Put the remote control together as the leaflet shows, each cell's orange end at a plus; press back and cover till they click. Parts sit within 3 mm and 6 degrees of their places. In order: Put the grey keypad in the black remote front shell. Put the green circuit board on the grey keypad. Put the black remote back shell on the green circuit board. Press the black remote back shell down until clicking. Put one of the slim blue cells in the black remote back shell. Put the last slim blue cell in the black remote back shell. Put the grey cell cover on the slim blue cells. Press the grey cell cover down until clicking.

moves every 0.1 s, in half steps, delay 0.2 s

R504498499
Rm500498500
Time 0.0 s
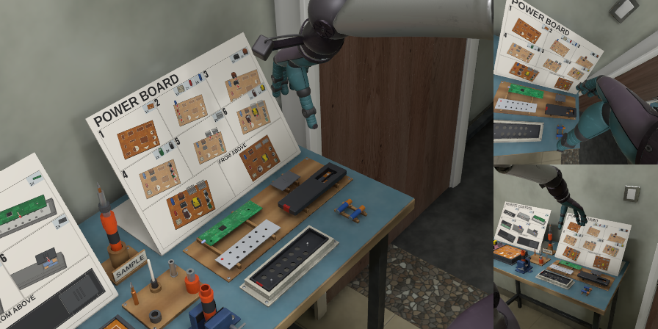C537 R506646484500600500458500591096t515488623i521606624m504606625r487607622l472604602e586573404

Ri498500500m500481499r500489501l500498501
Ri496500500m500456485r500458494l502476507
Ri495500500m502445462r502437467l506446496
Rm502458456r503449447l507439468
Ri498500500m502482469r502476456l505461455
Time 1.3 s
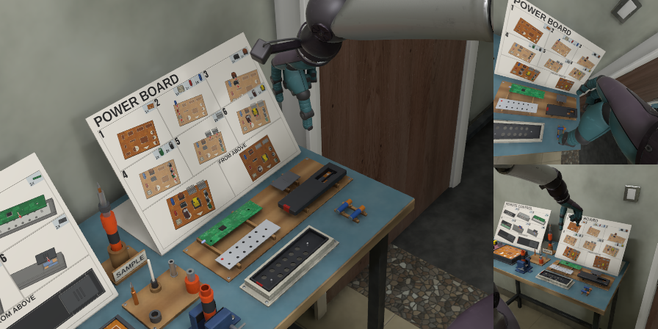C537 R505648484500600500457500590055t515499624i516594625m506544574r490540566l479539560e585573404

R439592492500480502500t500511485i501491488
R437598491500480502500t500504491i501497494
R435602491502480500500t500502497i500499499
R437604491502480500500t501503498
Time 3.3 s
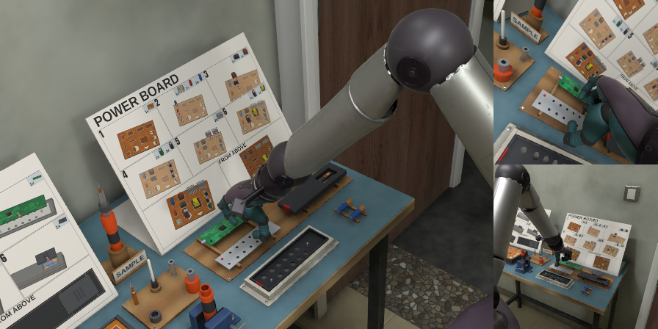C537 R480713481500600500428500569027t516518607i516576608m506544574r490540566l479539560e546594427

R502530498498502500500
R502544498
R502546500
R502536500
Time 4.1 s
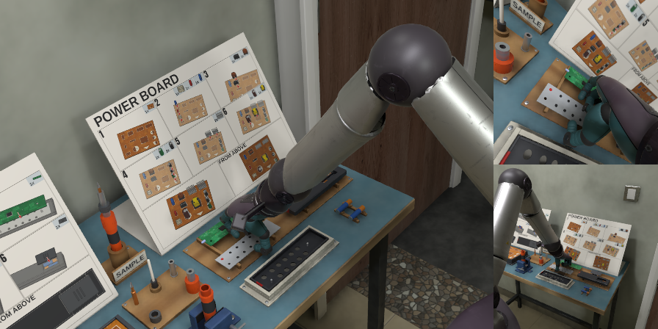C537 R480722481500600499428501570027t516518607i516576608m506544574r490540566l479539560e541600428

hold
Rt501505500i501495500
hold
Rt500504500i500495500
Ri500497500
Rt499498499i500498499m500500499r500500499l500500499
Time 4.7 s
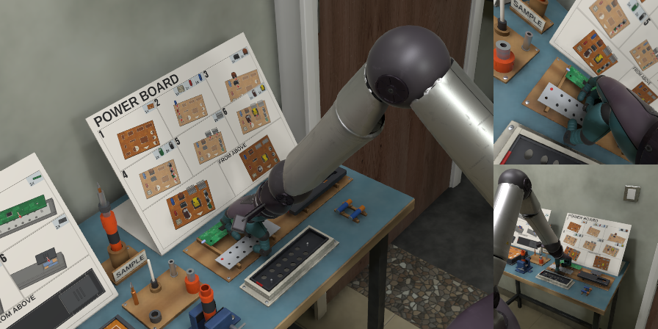C537 R480722481500600499428501570022t517521607i517572608m506544574r490540566l479539560e540600428

Rm500500497r500500497l500500498
Rt500501499i500497499l500500497
Rm500500497r500500497
R502496500i500498500r500501498l500501498
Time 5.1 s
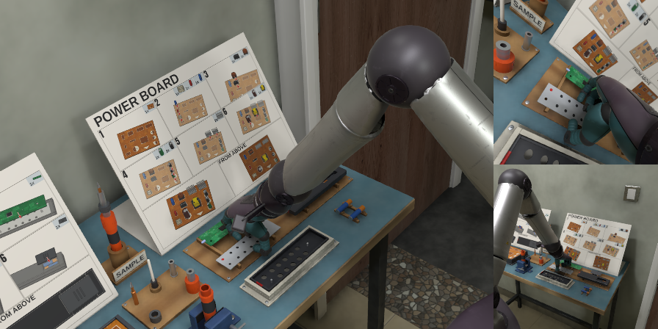C537 R480722481500600499428501570022t516520606i517570607m506544572r490540564l479539558e540600428

R502490500m500500498r500501498
R502482500
R502470498
R502464498
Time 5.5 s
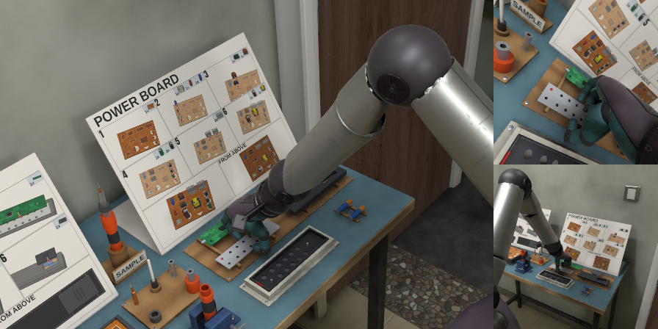C537 R479721481500600499428501570021t517521607i517571608m506544570r490541562l478540556e541599428

R502460498
R502466500
hold
hold
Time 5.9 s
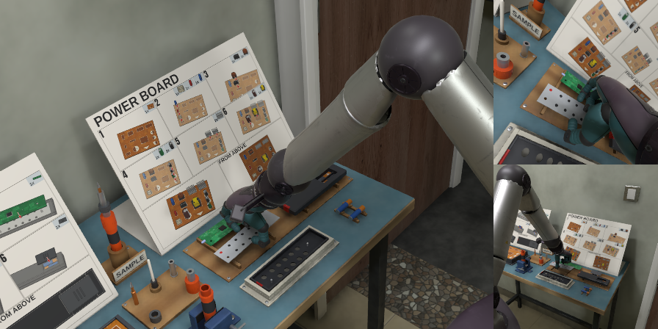C537 R480716481500600500428500570021t517521606i517571608m506544569r490541562l478540556e544597427

R502496498
hold
hold
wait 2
R504496499
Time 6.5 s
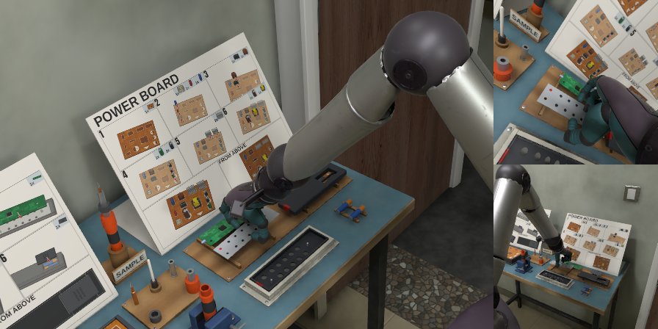C537 R480714481500600499428501570021t517521606i517571608m506544569r490541562l478540556e545595427

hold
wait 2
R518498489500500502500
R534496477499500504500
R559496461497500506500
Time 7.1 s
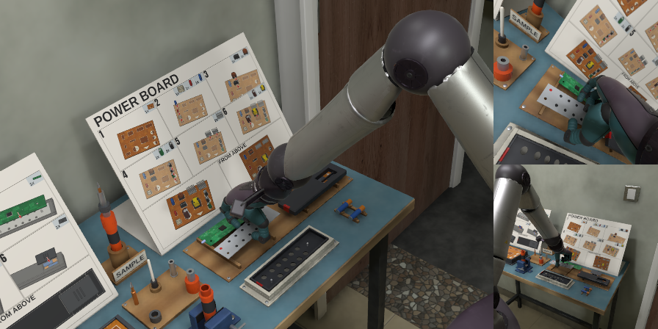C537 R480714481500600499428500570021t517521606i517571608m506544569r490541562l478540556e546595427

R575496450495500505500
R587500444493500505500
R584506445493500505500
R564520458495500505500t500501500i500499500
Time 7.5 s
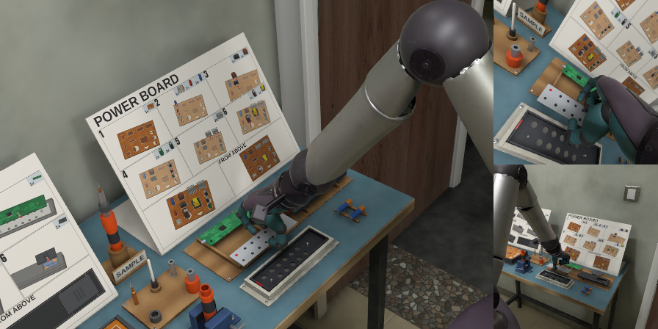C537 R489714475497600498428500570020t517522606i517569607m506544569r490541562l478540556e550591425

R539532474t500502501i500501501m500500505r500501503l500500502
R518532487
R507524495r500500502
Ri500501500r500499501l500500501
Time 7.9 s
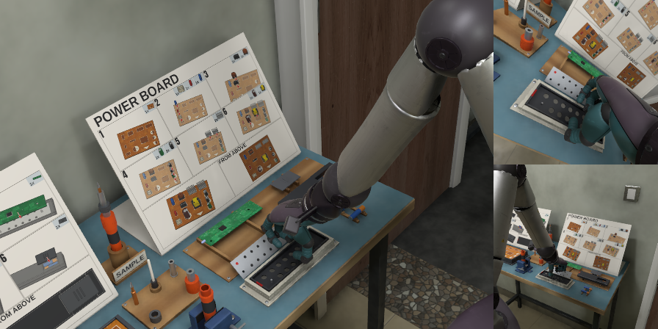C537 R499718468495600495428500570018t517524607i517569608m506544573r490542564l478540557e553589424

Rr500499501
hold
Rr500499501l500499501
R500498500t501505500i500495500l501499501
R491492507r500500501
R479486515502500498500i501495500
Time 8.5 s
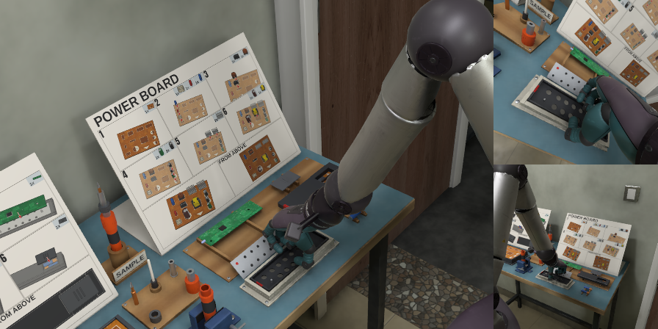C537 R499720468495600495428500570017t517525607i517569608m506544574r490540566l478540559e551590425

R463484524505500497500i501495500
R451486528505500495500i501495500
R446492529505500493500t500502500i500495500
R449498528507500495500t500503500i500495500
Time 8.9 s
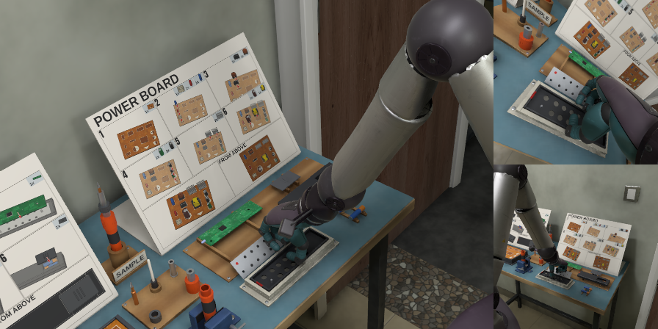C537 R495718471496600496428500570009t518530607i518563608m506544574r490540566l479539559e550591424

R462504522505500495500t500504500i500495500
R475508514t500504499i501494499
R488512510502500498500t500504499i501494499
R493514507i501495500
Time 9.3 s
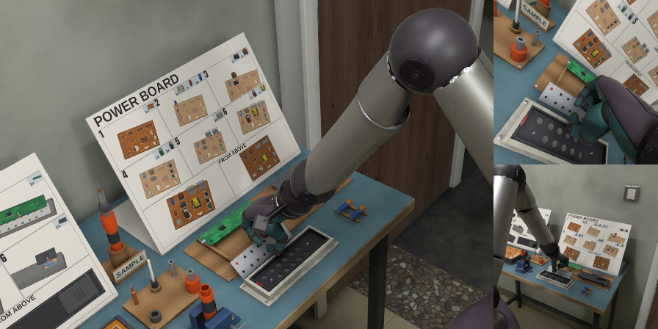C537 R487718475500600499428500570003t518533607i518557608m506544574r490540566l479539559e545594424

R495516505t500503500
R495516505t500503500i500498500
R493510507t500503500
R492508509t500504500
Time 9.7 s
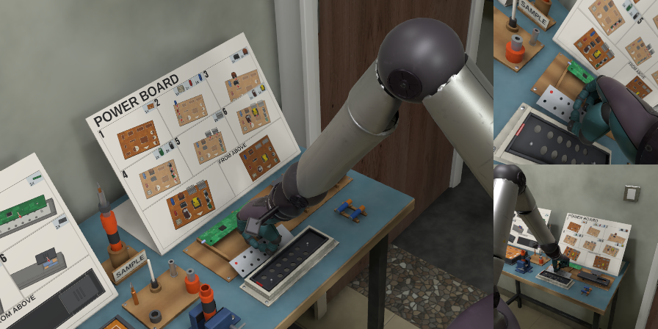C537 R485721477500600500428500570000t518537606i519552608m506544574r490540566l479539559e542597424

R490506510t500504500
R492506511t500504500
R494506509t500504500
Rt501506496i501494497m500500499r500500499l500500499
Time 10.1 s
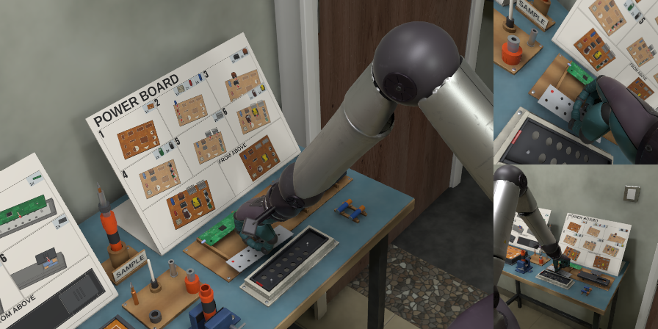C537 R483721478500600500428500569000t517539606i520550607m506544574r490540566l479539559e542598426

Rt503514491i503487492m500500497r500500497l500500497
Rt504520485i505481486
Ri504482486m500500497r500500497
R505506497m500500497r500500497l501501498
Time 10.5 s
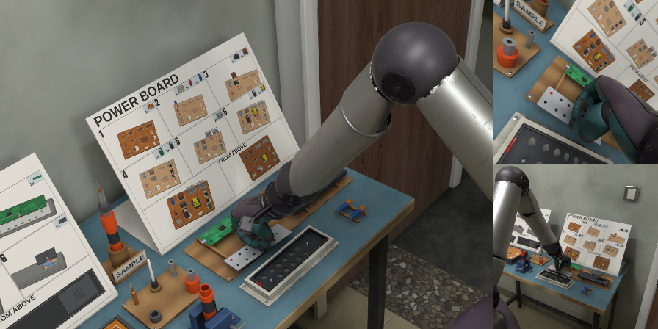C537 R482721479500600500428500569000t517540606i519550607m506544573r490540565l479539558e541598426

R503506496t503521486m500500497l501501498
R499506496m500500497r500500497l501501498
R495506495m500500497r500500497l500500498
R490506496m500500497l500500498
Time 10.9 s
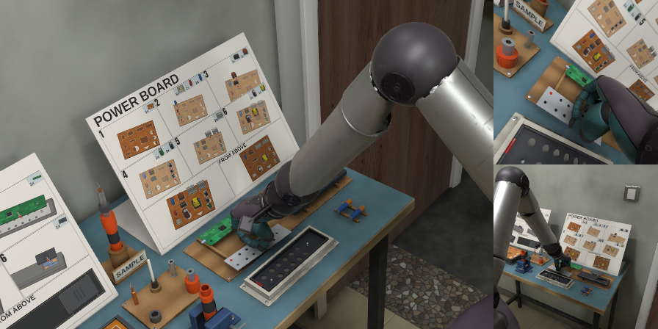C537 R482721480500600500428500570000t517540606i520550607m506544569r490540561l479540555e541598426

R489506496m500500497r500501497l500500498
R489506496m500500497l500501498
R490506496
Rm500501498r499501499
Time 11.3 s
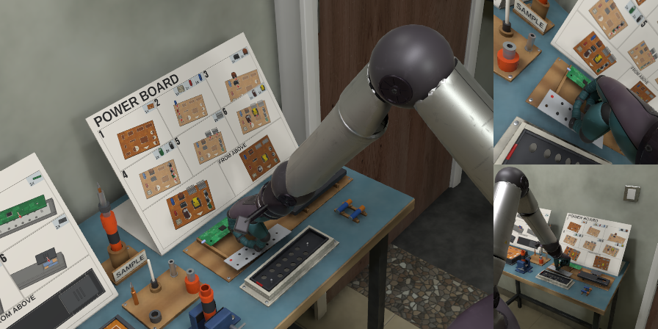C537 R480721479500600500428500570000t517541606i520550607m506544565r491541557l479541552e540599426

Rl500501499
Rr499501499
Rr500501499
Rr500502499
hold
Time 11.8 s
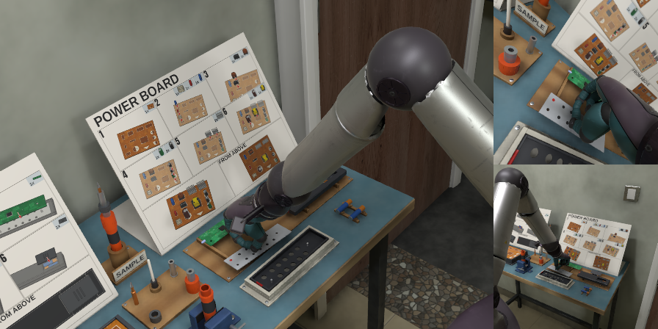C537 R479721479500600500428500570000t517541606i520550607m506545563r490542556l478542551e540599426

R502502498
R502498498
R505492497
R506486499
R509480497t502513491i502490491m500500502r500499502l500499501
R511480498498502502500t499494499i499508499m500499507r500499503l500499503
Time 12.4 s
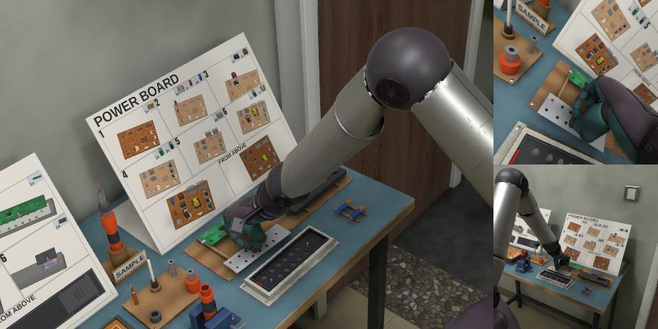C537 R479721479500600500428500569000t517541606i520550607m506545563r490543556l478542551e540599426

R517474497494504501500t498481502i497522501r500498508l501498507
R525468496492506501500t498477502i497520502m500498508r500498505l500498505
R527468494492506501500i497518501m500500505r500499503l500499502
R525474496492506501500t500492500m500500504r500500502l500500502
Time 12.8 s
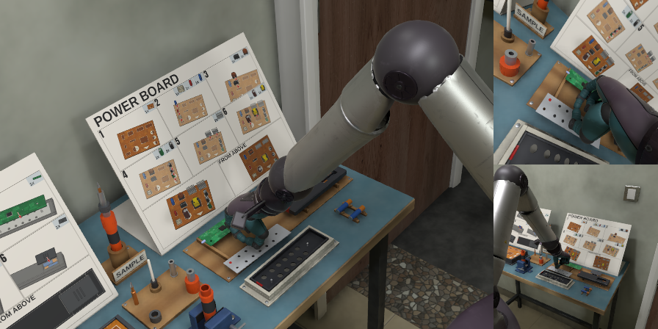C537 R481718479500600498429501571008t516531607i518564607m506544569r490541561l479540555e544596426

R517484497t501497499r500500502
Rr500500502
Rr500500502l501500501
hold
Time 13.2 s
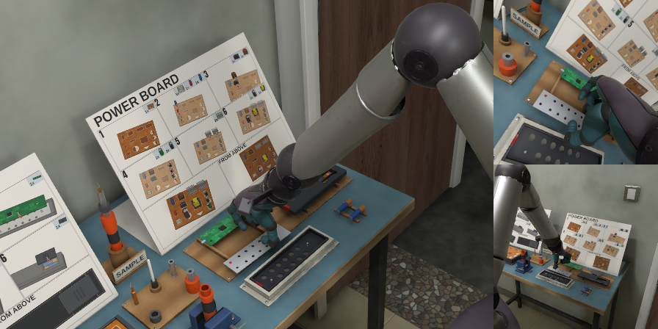C537 R484714478500600494431504572027t516518607i516576608m506543574r490541564l478540558e549593427

Rr500499501l500500501
R502498498
R502500498500500498500
R502508498499500494500
R500518498496500489500
R500530498492500485500
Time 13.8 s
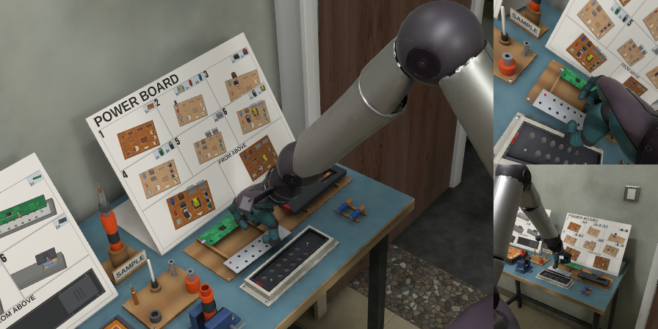C537 R484714478500600494431504572027t517518606i516576608m506543574r490540566l478540559e549593427

R501536496491500484500
R500538498494500487500
R502534498
R502526498
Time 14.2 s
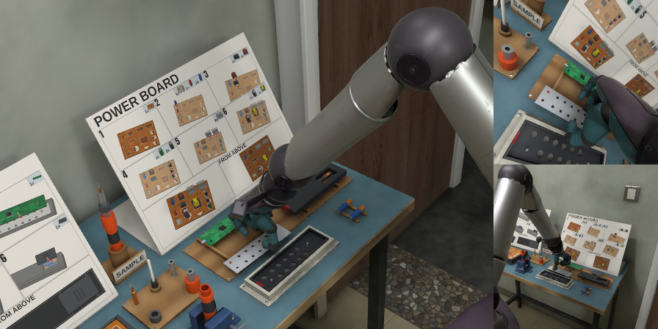C537 R484719477508599490432513572027t517518606i516576608m506543574r490540566l478540559e545597430

R502514500
R500504502
R497500504
R495500505502500502500
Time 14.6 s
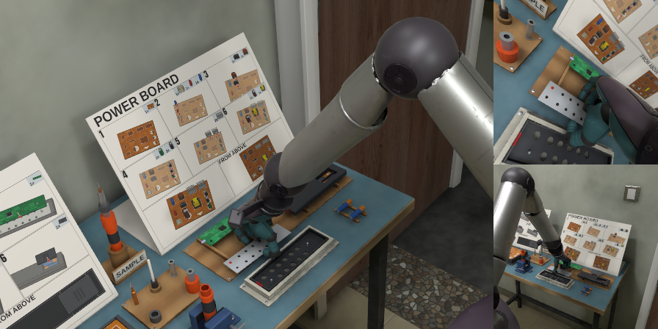C537 R484723478511599489432515572027t517518606i516576608m506543574r490540566l478540559e543599430

R493498507503500505500
R492498509509500510500
R492496509512500512500
R493494507516500515500
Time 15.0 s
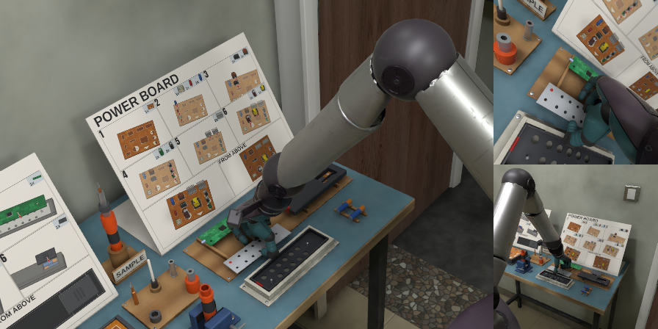C537 R483723478510599490432514572027t517518606i516576608m506543574r490540566l478540559e542599431

R495492507514500513500
R497494506510500510500
R499496504507500507500
hold
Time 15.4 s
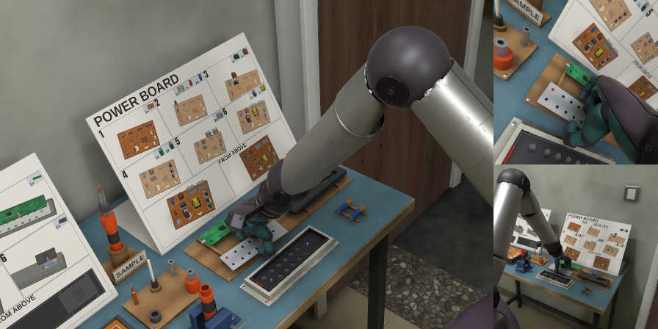C537 R481723480503600497431504573027t517518606i516576608m506543574r490540566l478540559e540600426

hold
hold
hold
R502498498496504497500
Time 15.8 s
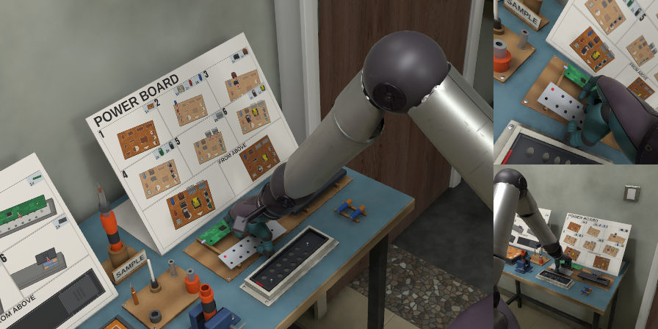C537 R481722481500600500431500573027t517518606i516576608m506543574r490540566l478540559e539600425

R505498497495506495500
R505500497495506495500
R507498497
hold
R504498499
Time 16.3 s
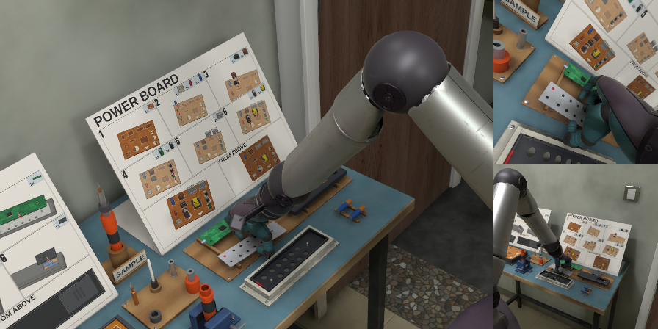C537 R481722481502600498433503574027t517518606i516576608m506543574r490540566l478540559e539600425

hold
hold
R502496498501502508500
R502492498500502514500
R504492499
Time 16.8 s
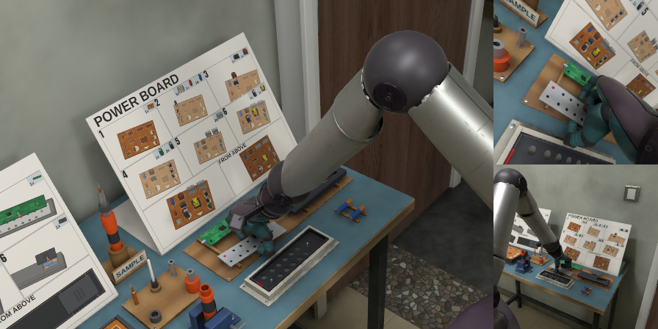C537 R482722480501600497434503575027t517518606i516576608m506543574r490540566l478540559e539600425

hold
hold
hold
hold
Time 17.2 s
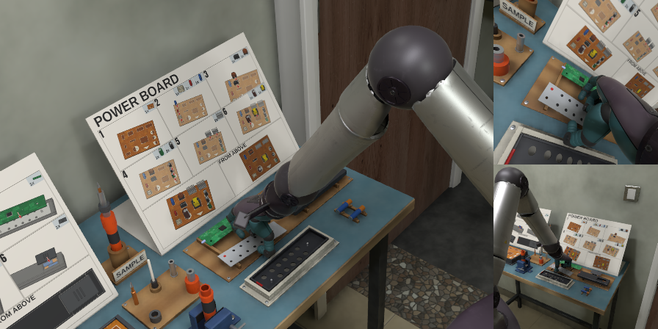C537 R482722480496600497434500575027t517518606i516576608m506543574r490540566l478540559e540599426

Rt500505500i500495500
hold
Ri500495500
Ri500497500
Rt500499500i500499500
Ri500498499m500500499r500500499l501500499
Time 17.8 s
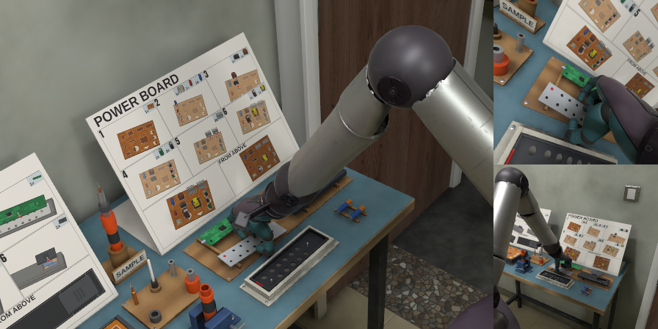C537 R482722480496600497434500575021t516522607i517571608m506543574r490540566l478540559e540599426

Rm500500497r500501498l501500498
Rt500501499i500497499r500500497
R502496500m500500497r500500497l500500498
R502490500r500501498l500500498
R502480500
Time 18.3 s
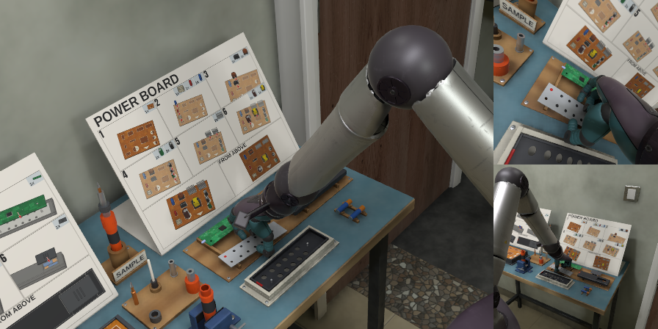C537 R482722480496600497434500575021t516521606i517570607m506544571r490540564l479540558e540599426

R502470498t500501500m500500499
R502464498
R502460498
R502466498
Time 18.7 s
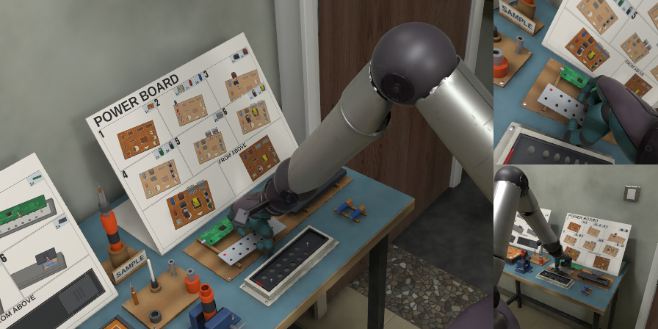C537 R482719480496600497434500575021t517521606i517570607m506544570r490541562l479540556e542597425

hold
hold
hold
hold
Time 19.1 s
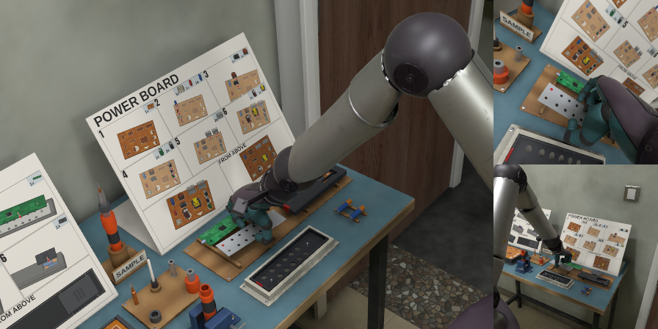C537 R482714480496600497434500575021t517521607i517570607m506544569r490541562l479540556e545594424

R509496495
R518496487502498500500
R535498475502494500500
R548498466502492500500
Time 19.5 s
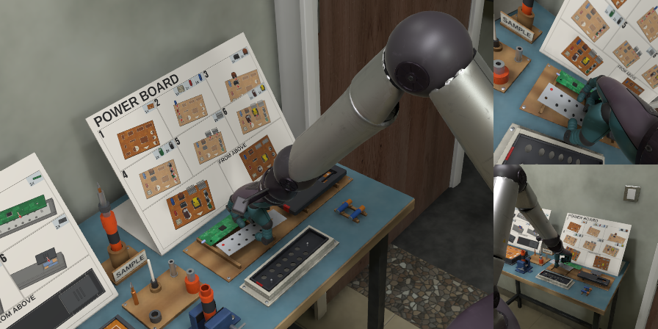C537 R482714480496600497434500575021t517521607i517570607m506544569r490541562l479540556e545594424

R560498459500490498500
R562500456500490498500
R562506456500490498500
R558514459500490498500
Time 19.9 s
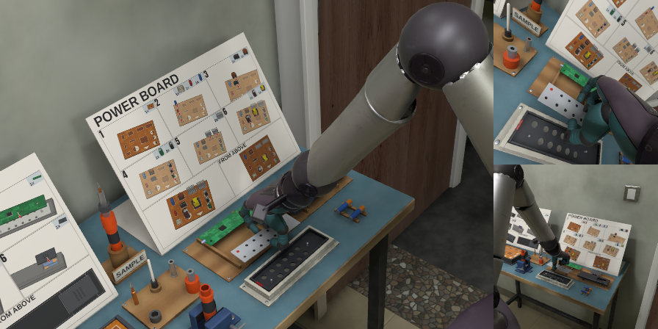C537 R491713474497600498430499572021t517521607i517570607m506544569r490541562l479540556e550590422

R542524471
R525532482500496498500
R512530492
R505520497
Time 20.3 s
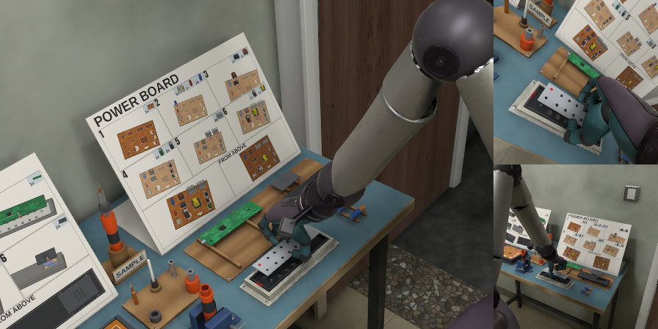C537 R498717468498600498427500569021t517521607i517570607m506544569r490541562l479540556e551589421

hold
hold
hold
hold
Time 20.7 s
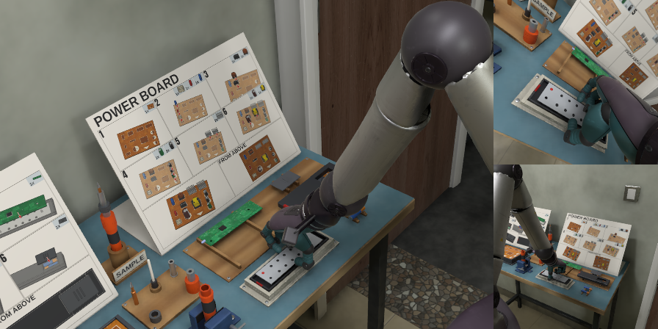C537 R499720468499600498427500568021t517521607i517570607m506544569r490541562l479540556e549590421

R504500501
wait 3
Ri500498500
Ri500499500
Rt500499500i500501500
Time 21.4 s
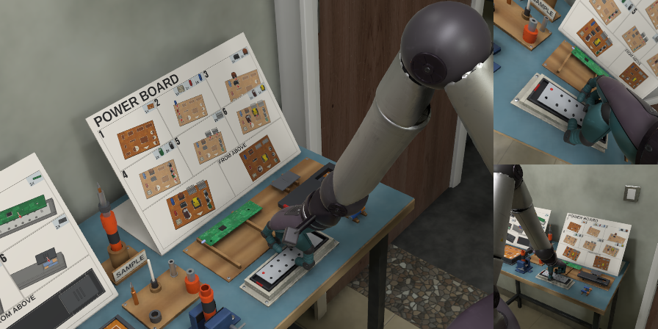C537 R499720468499600498427500568021t517521607i517570607m506544569r490541562l479540556e549590422

Rt499496500i500503500
Rt499495500i499504500
Rt500497500
Ri499503500
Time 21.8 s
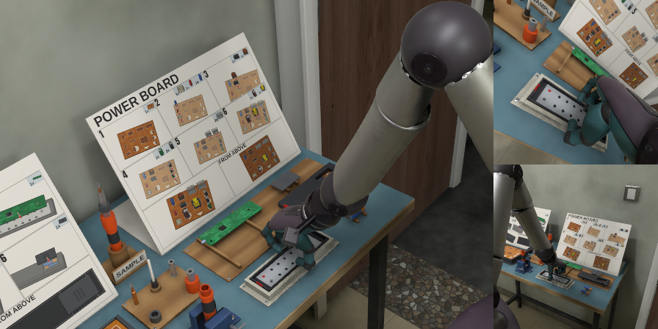C537 R499720468499600498427500568025t516518607i517572607m506544569r490541562l479540556e549590422

Ri500502500
R502498500i500501500
R502492500
R502484500
R502476498502500500500m500500502r500500501l500500501
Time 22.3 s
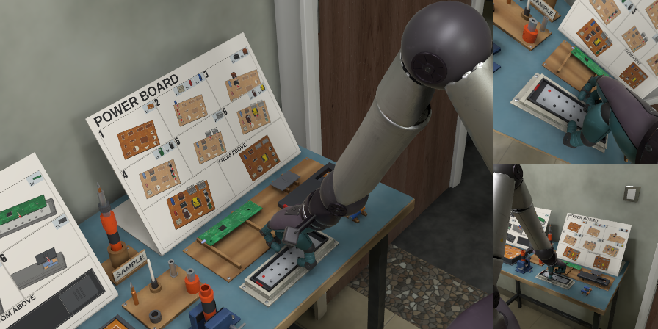C537 R499720468499600498427500568028t516517607i516575608m506544569r490541562l479540556e549590422

R502472498t500501500i500501500m500500503r500500502l500500502
R502478498m500500504
Rr500500502l500500502
Rm500500502
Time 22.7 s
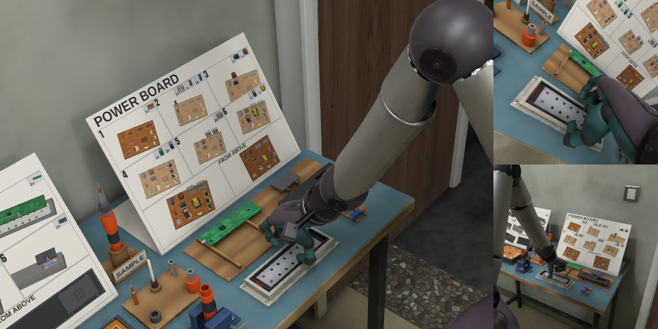C537 R499716468499600499427499568027t516518607i516576608m506543572r490541564l479540558e552588420

Rr500500502
Rr500499501l500499501
Rr500499501
R500488500
R495474503
R483466519
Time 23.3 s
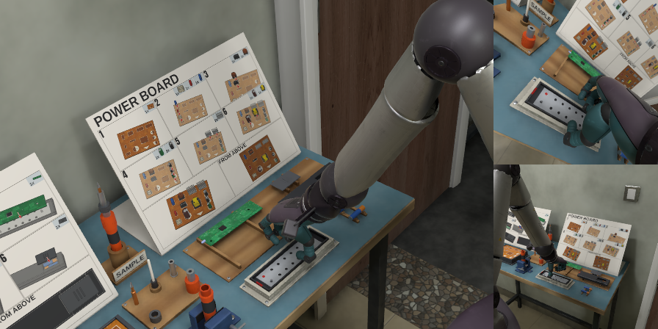C537 R499715468499600499427500568027t516518607i516576608m506543574r490540566l478539559e552588420

R460472542
R438486565500502500500
R424500580500504498500
R419508586
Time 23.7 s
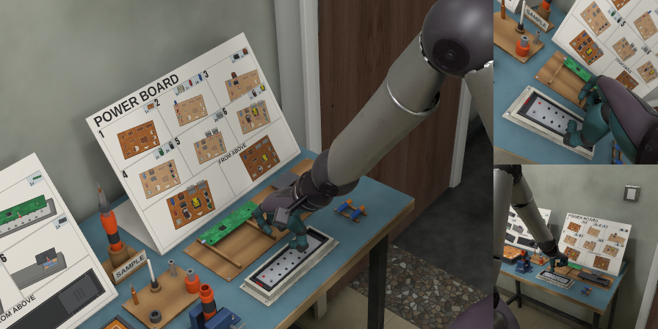C537 R493711474499600499427500569027t516518607i516576608m506543574r490540566l478539560e554588423

R418512588502504500500
R424512580502504500500
R433510570502504500500
R448508554
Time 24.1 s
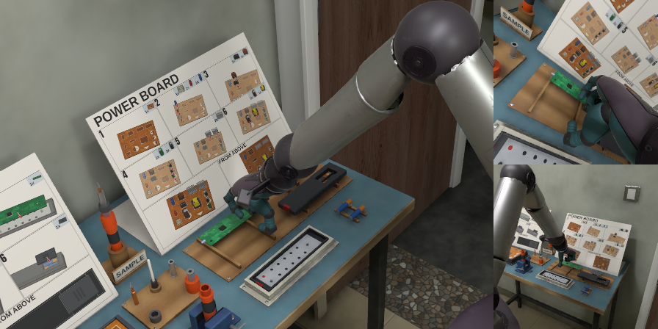C537 R479713489500600499429500570027t516518607i516576608m506543574r490540566l478539560e547596433

R463504540
R477502527
hold
hold
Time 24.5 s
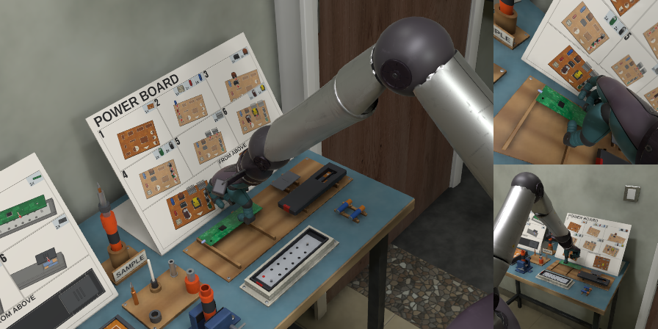C537 R472714496500600500430500571027t516518607i516576608m506543574r490540566l478539560e544602437

hold
hold
R502512498
R502526498500502500500
R502538498
